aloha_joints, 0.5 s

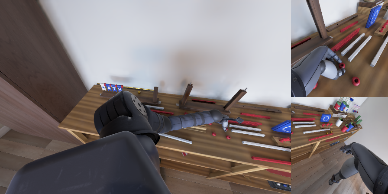R joints 72 48 -49 121 -121 103 -124, 511 -201 1177, 0 0 -100, 100 0 0, 96, tips 15 -12 123, 21 106 124, 4 106 125, -13 107 122, -28 104 102. L joints 31 12 -18 67 13 -47 55, 708 182 856, 28 -47 -84, -86 -50 0, 10, tips 15 -28 124, 15 -63 126, 6 -44 74, -10 -40 66, -21 -39 59. Torso joints 775. Base. Head 70 46. Camera 78 76 1487, 24 65 -72, 94 -34 0
[0.538, 0.210, -0.315, 1.177, 0.229, -0.815, 0.968, 0.11, 0.015, -0.028, 0.124, 0.015, -0.063, 0.126, 0.006, -0.044, 0.074, -0.010, -0.040, 0.066, -0.021, -0.039, 0.059, 1.260, 0.838, -0.850, 2.112, -2.117, 1.789, -2.156, 1.00, 0.015, -0.012, 0.123, 0.021, 0.106, 0.124, 0.004, 0.106, 0.125, -0.013, 0.107, 0.122, -0.028, 0.104, 0.102, 0.775, 0.000, 0.000, 0.000, 1.222, 0.801]

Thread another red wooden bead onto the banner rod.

[0.535, 0.212, -0.315, 1.184, 0.229, -0.819, 0.968, 0.00, 0.016, -0.046, 0.119, 0.018, -0.047, 0.120, 0.006, -0.044, 0.069, -0.010, -0.040, 0.061, -0.020, -0.040, 0.055, 1.260, 0.838, -0.850, 2.113, -2.117, 1.789, -2.156, 1.00, 0.015, -0.012, 0.123, 0.021, 0.106, 0.124, 0.004, 0.106, 0.125, -0.013, 0.107, 0.122, -0.028, 0.104, 0.102, 0.775, 0.000, 0.000, 0.000, 1.220, 0.800]
